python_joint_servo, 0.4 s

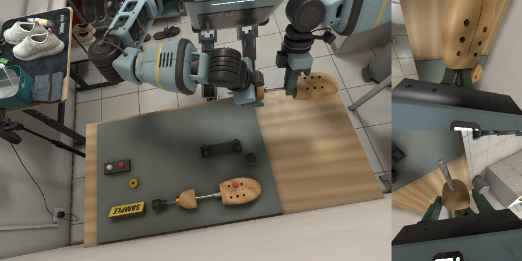R joints 128 24 -82 99 -65 73 -12, 455 32 182, -18 49 -85, -98 0 20, 70. L joints 145 37 -94 128 -94 87 2, 455 120 181, 43 0 -91, 91 0 43, 15. Torso joints 335. Base. Camera 793 -101 787, -35 -8 -93, 4 99 -10
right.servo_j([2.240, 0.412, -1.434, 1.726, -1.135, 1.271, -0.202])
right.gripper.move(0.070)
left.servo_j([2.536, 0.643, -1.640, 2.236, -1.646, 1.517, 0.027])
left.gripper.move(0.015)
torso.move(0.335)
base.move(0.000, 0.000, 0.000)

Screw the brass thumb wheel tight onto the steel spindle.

right.servo_j([2.251, 0.545, -1.427, 1.798, -1.092, 1.301, -0.254])
left.servo_j([2.544, 0.643, -1.633, 2.235, -1.638, 1.522, 0.026])
left.gripper.move(0.000)
torso.move(0.332)
